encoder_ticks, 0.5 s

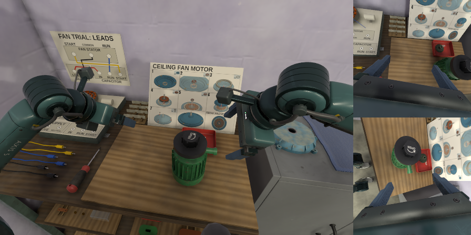R joints 79 38 -72 122 -110 83 161, 438 -56 264, 37 30 -88, 90 10 42, 104. L joints 22 53 -11 133 -132 91 33, 453 276 247, 63 -9 -77, -14 -99 0, 110. Torso joints 459. Base. Head 12 40. Camera 112 17 577, 75 15 -64, 20 -98 0
2952,2477,1232,3432,794,2997,3883,104,2303,2649,1923,3565,544,3088,2425,110,459,0,0,2048,2180,2503

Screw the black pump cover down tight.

2923,2560,1256,3508,760,2946,3884,110,2303,2649,1923,3565,543,3088,2425,110,459,0,0,2048,2180,2503
